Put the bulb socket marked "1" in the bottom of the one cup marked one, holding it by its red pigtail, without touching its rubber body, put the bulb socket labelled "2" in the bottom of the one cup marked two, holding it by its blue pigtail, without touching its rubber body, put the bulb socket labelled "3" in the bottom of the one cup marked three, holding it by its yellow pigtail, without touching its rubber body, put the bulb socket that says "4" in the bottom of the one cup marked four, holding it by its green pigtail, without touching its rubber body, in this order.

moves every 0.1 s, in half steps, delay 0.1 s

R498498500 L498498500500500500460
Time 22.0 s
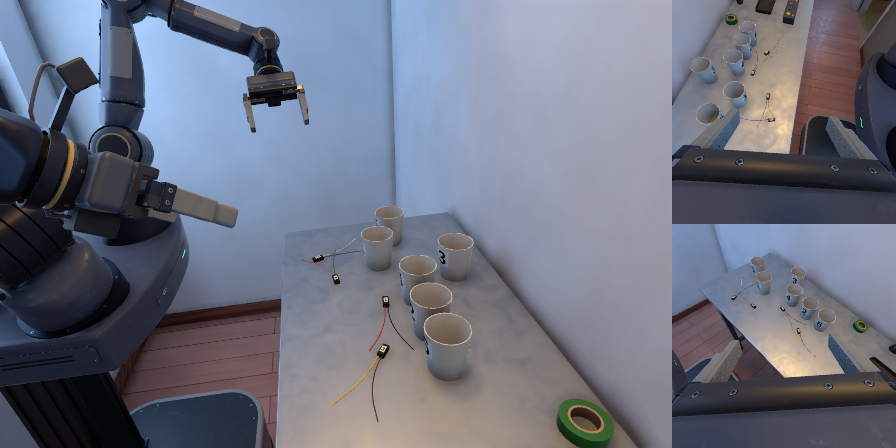C527 R461545352556562556579482441110e368474355 L468550475517567428402501478110e389478503

L501504494502502500460
L507510483504504500460
L515522465508506499500
L524532448514508499460
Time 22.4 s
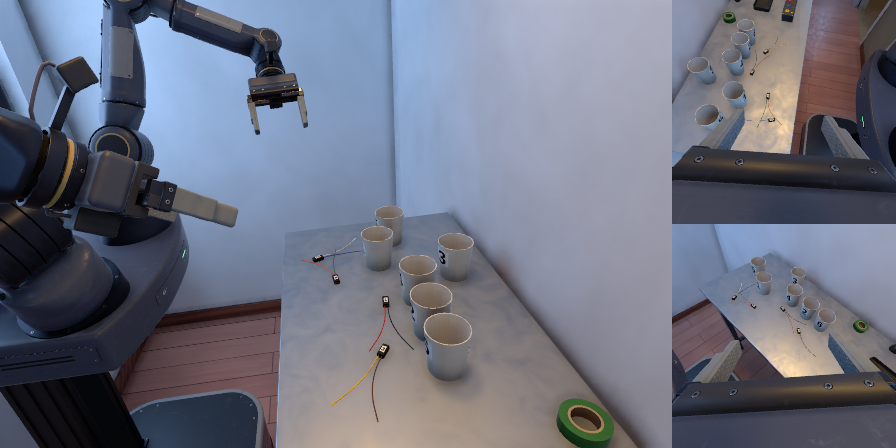C527 R461545352556562556579482441110e368474355 L469552473515569429402501480090e390478503

L529544435518512499460
L534548427518514497460
R498500500 L538552421520514496468
L536550423520514496500
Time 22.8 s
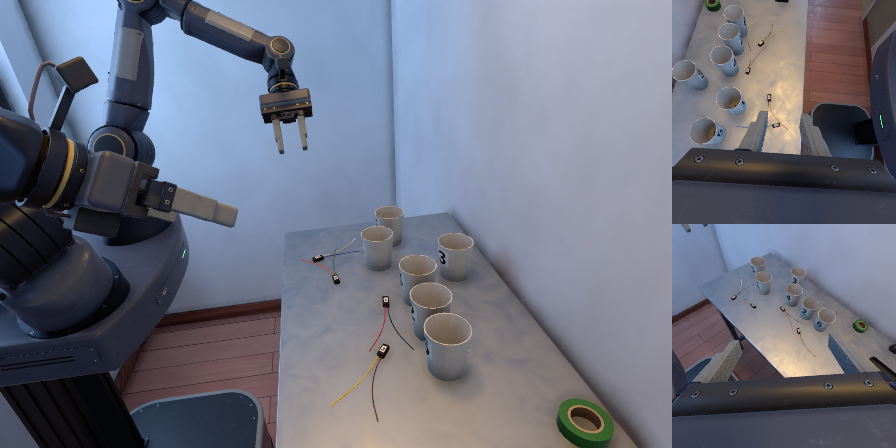C527 R461545352556562556579482441110e368474355 L476562458510577437401504490033e400479500

L538552421520514496500
L536552423520514498500
L538552423522514498500
L538552423522514496500
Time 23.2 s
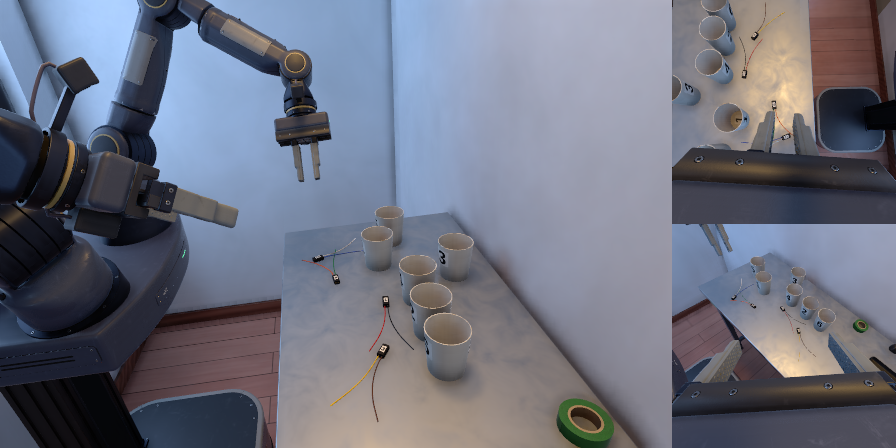C527 R461546352556562556579482441110e368474355 L485573441504585448400506501022e415483492

L538552421520514496500
L536550423520514496500
L536552423520514496500
L536552423520514496500
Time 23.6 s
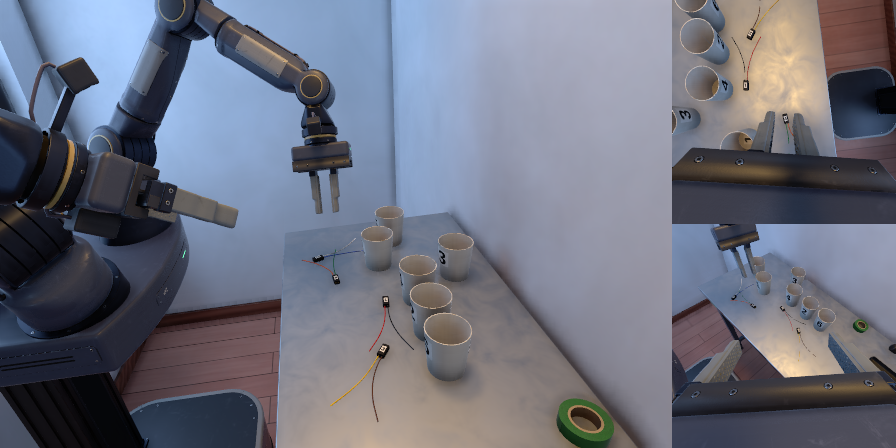C527 R461546352556562556579482441110e368474355 L493585424501592462401507513022e430490477

L538552423520514496500
L538550423520514496500
L536552425520514496500
L536552423520514496500
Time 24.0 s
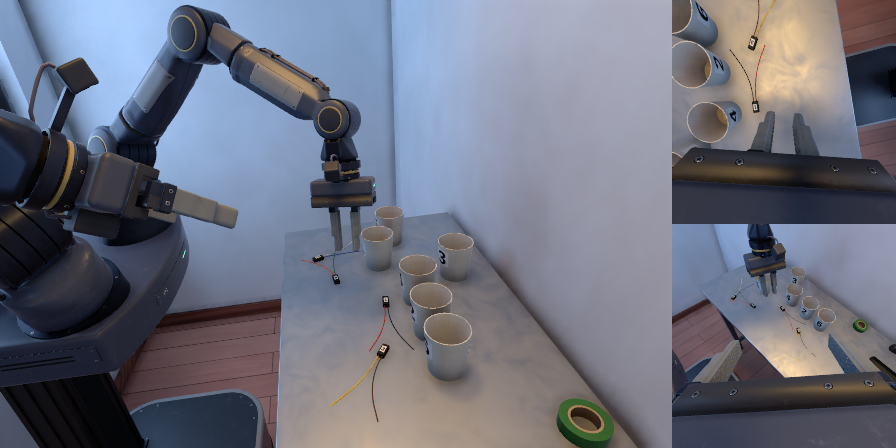C527 R461546352556562556579482441110e368474355 L502596407499597476403505525022e440501457

L536554425520514496500
L534552429520514496500
L527550444518514499500
L519550460516514499500
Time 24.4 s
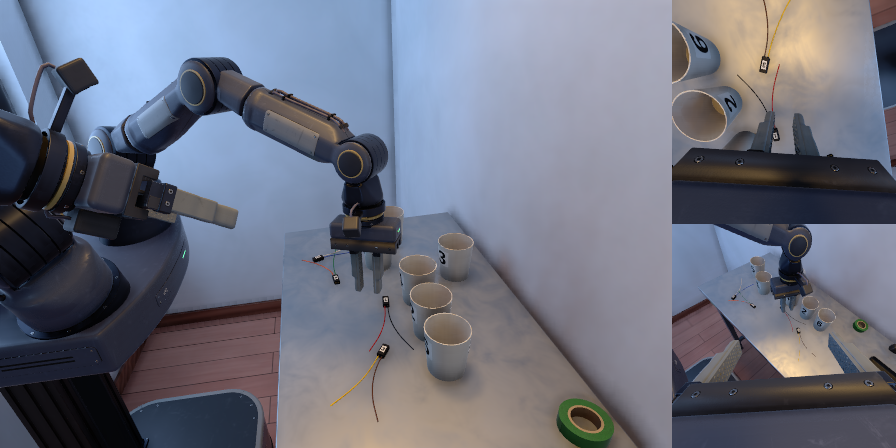C527 R461546352556562556579482441110e368474355 L509608391499600491407502536022e446521437

L510540479512510497500
L503528490510506497500
L500512498506504498500
L498504502
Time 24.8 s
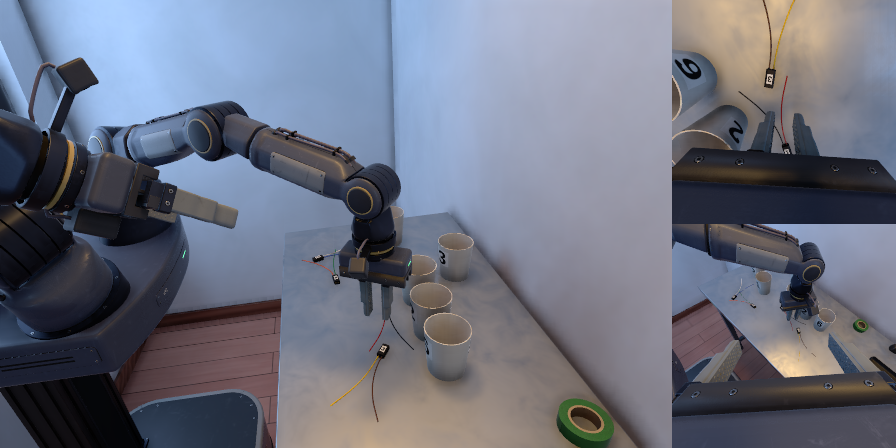C527 R461546352556562556579482441110e368474355 L512616387499600500409499542022e448539428

hold
hold
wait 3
L496496502
L496496504
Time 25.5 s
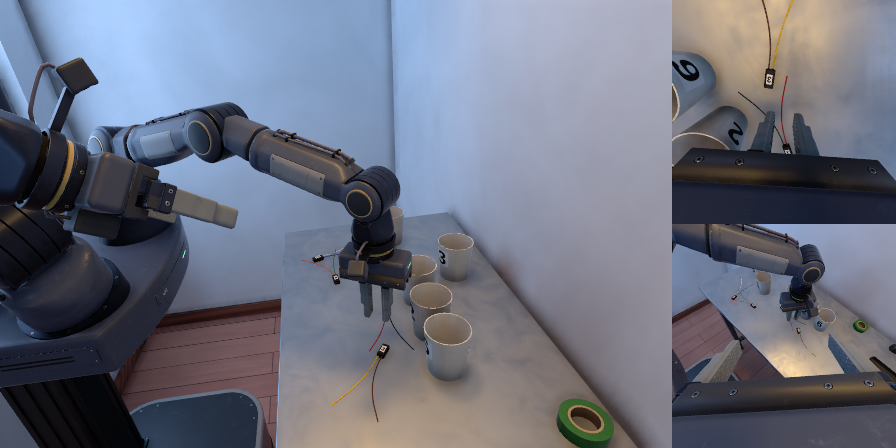C527 R461546352556562556579483441110e368474355 L512616387500600500409500542022e447539428

hold
hold
L498500500
L498508500
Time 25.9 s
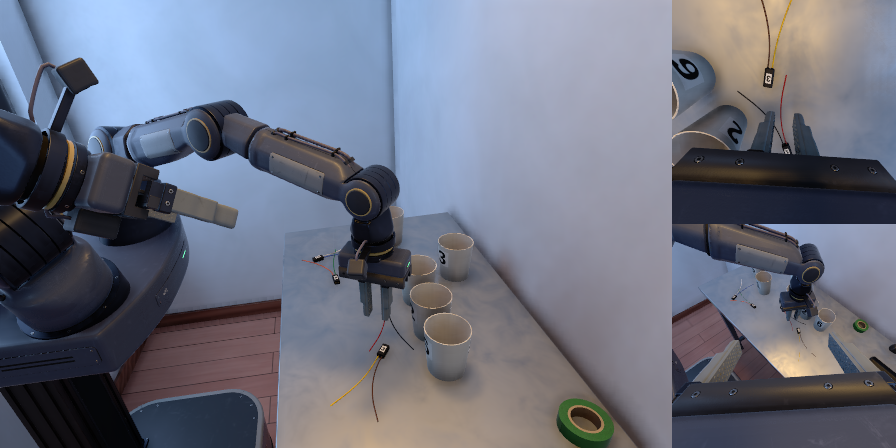C527 R461546352556562556579483441110e368474355 L511616387500600500409500542022e447539428

L498518500500498500500
L498528500
L498534500
L498534500500498500500
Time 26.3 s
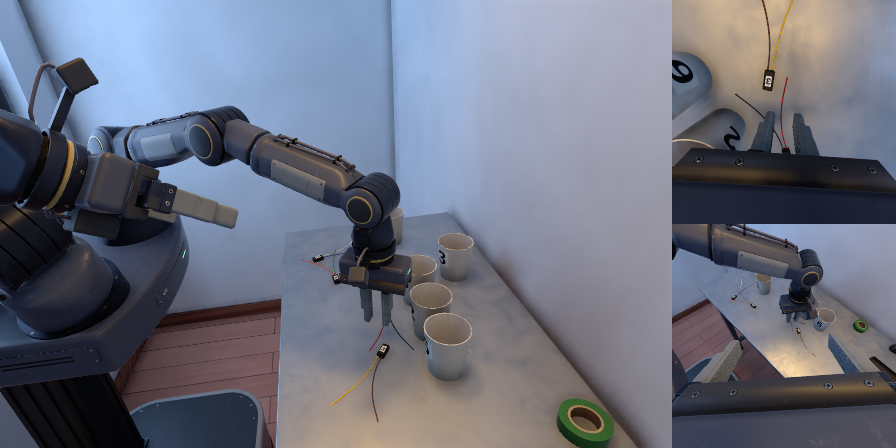C527 R461546352556562556579483441110e368474355 L512620387500600500409500542022e448542428

L498526500
L498516500
L498508502
hold
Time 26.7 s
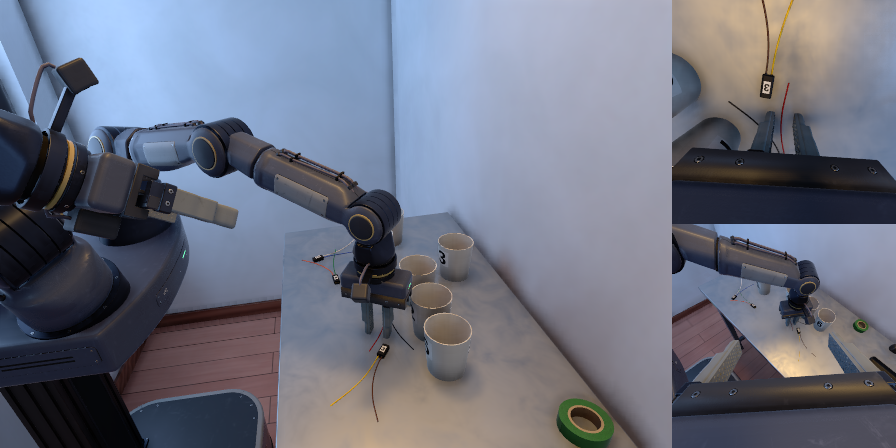C527 R461546352556562556579483441110e368474355 L512626386499600501409499541022e448546427

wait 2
L498502502
L498504502
L498498502
hold
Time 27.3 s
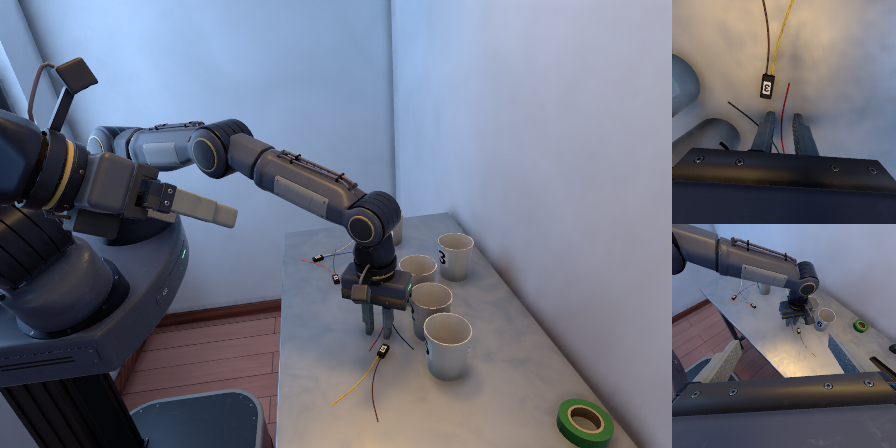C527 R461546352556562556579482441110e368474355 L512626387500600500409500541022e448547427

hold
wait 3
L496498502500500500478
hold
hold
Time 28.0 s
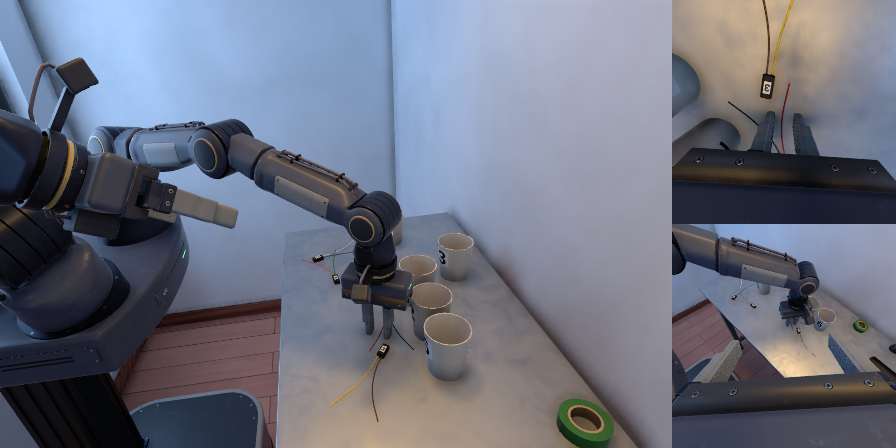C527 R461546352556562556579483441110e368474355 L512626387500600500409499541022e448547427

hold
hold
hold
hold
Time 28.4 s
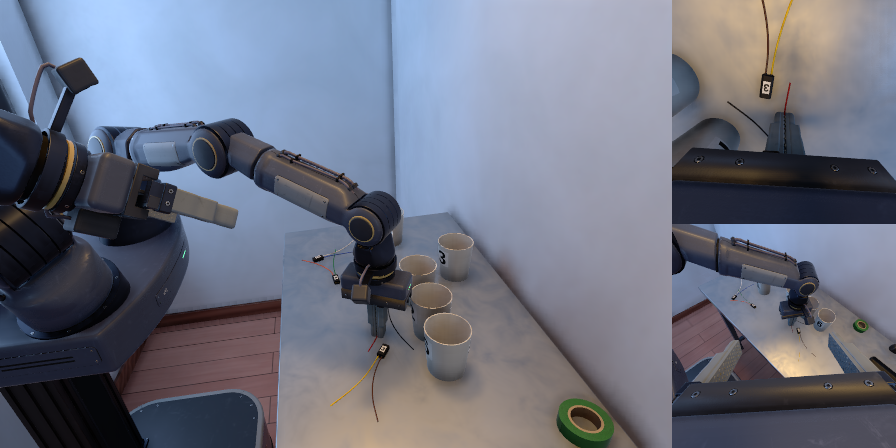C527 R461546352556562556579483441110e368474355 L512626387499600501409499541001e448547427

L498494502498500498500
L498486502498498498500
L498476504496494498500
L499466508494490499500
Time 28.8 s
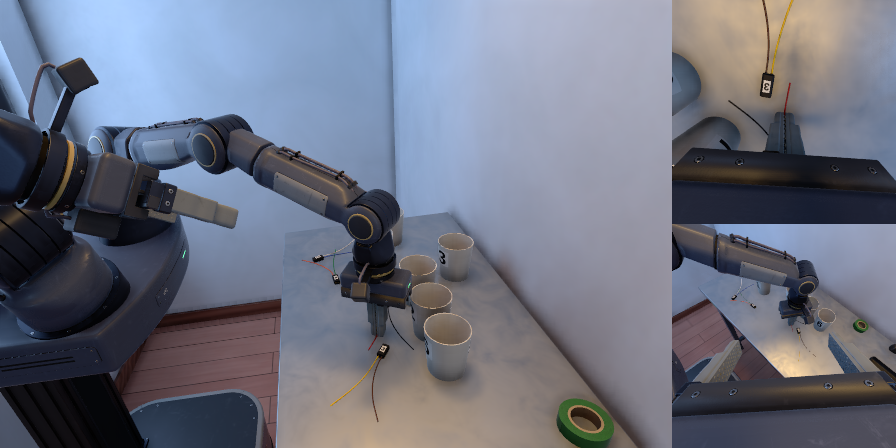C527 R461546352556562556579483441110e368474355 L512625387500600500408500540001e448544428

L501452512490484499500
L501442514486480499500
L501434516484474497500
L501430516482472496500
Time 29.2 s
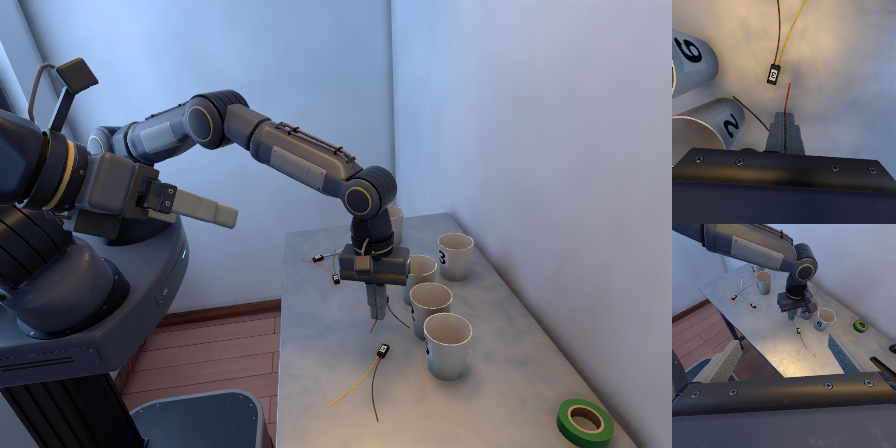C527 R461546352556562556579483441110e368474355 L512616389501600492405504530001e448532432

L501426518482470496500
L502426520482470498500
L504430526480470498500
L505434534480470498500
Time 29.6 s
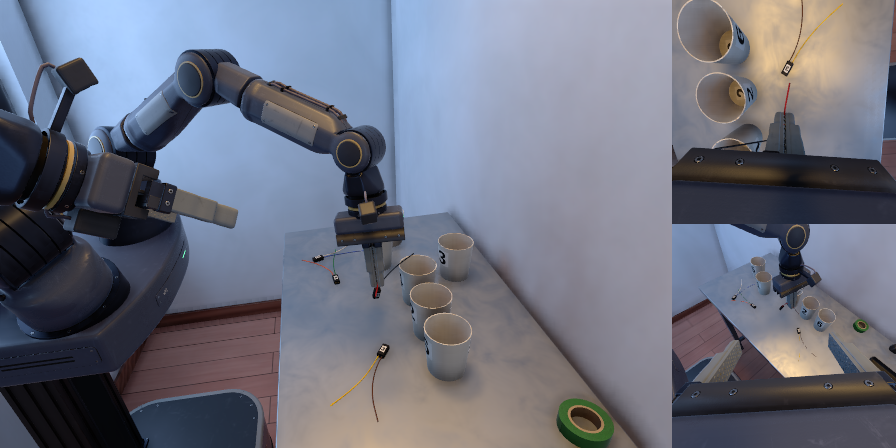C527 R461546352556562556579483441110e368474355 L513599393508597478401509504001e444513443

L504440544480470498500
L506446552482470496500
L507450560482470496500
L507456564482470498500
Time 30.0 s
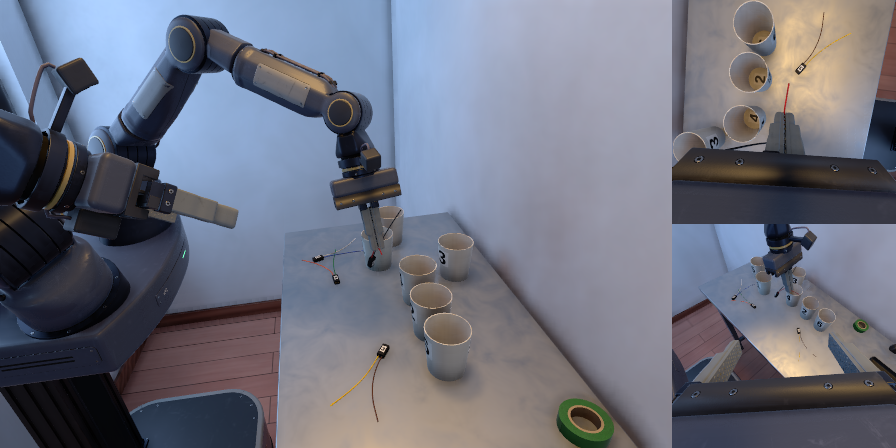C527 R461546352556562556579483441110e368474355 L515587402517593467403511480001e439501454

L508462568480470498500
L508468574480470496500
L508476572482470496500
L510482573482470498500
